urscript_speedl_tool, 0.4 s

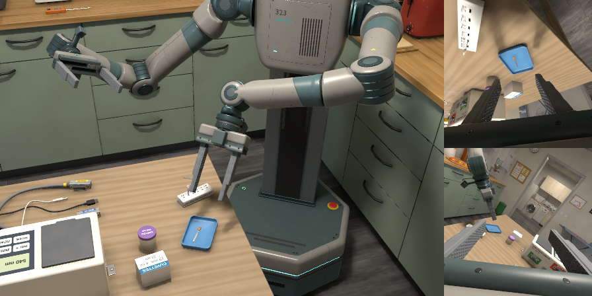R -344 681 1249, 59 7 -80, -71 -42 -56, 128. L -29 841 979, -28 74 -61, 91 0 -41, 70. Camera 945, 1 58 81, 100 -1 0

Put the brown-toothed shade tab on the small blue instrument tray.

speedl(in_tool([0.000, 0.000, 0.000, 0.00, 0.00, 0.00]), a=5) # right
rq_move(0) # right
speedl(in_tool([0.003, -0.001, -0.049, 0.00, 0.00, 0.00]), a=5) # left
rq_move(116) # left
